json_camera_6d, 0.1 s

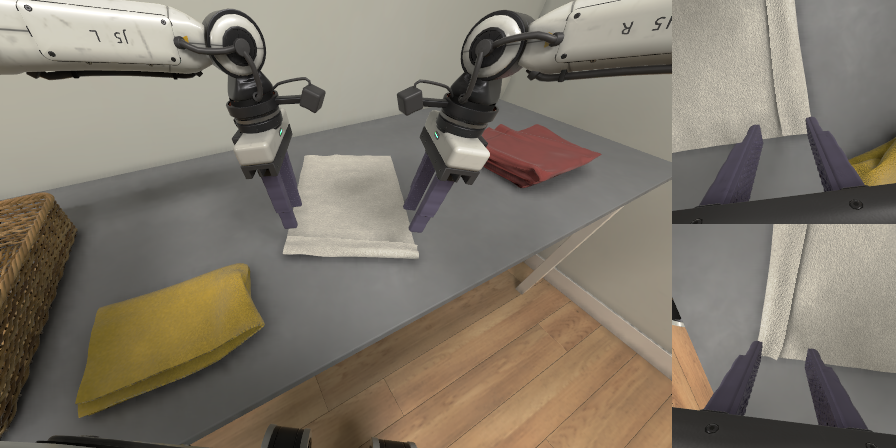R 147 -18 453, -14 70 70, 3 -71 71, 49. L -83 -25 459, 14 71 69, -3 70 -71, 50. Base. Head 6 46. Camera 1185, 0 -70 -72
{"right": {"position": [0.147, -0.018, 0.453], "rotation": [-0.990, -0.122, -0.076, 0.033, -0.706, 0.708], "gripper": 0.049}, "left": {"position": [-0.083, -0.025, 0.459], "rotation": [0.990, -0.080, -0.118, -0.028, 0.702, -0.711], "gripper": 0.050}, "base": [0.000, 0.000, 0.000], "head": [0.099, 0.799]}

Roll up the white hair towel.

{"right": {"position": [0.146, -0.018, 0.449], "rotation": [-0.990, -0.121, -0.078, 0.032, -0.711, 0.703], "gripper": 0.049}, "left": {"position": [-0.083, -0.025, 0.454], "rotation": [0.990, -0.079, -0.118, -0.027, 0.707, -0.706], "gripper": 0.050}, "base": [0.000, 0.000, 0.000], "head": [0.098, 0.799]}
